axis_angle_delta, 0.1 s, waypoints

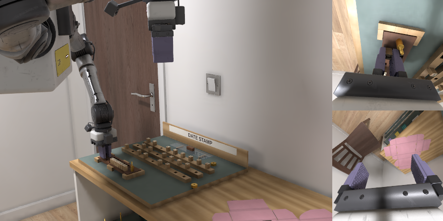R 365 -367 1401, 0 0 -100, 0 100 0, 94. L 143 395 899, 0 0 -100, 83 55 0, 13. Base. Camera 332 -1241 1513, 4 96 -26, 100 -5 -4

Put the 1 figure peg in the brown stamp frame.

right position: 0.0 0.0 0.0
left position: 0.0 0.0 -0.2; rotation: -0.38 -0.33 -0.87 0.4; gripper: 0.0
base: 0.0 0.0 0.0
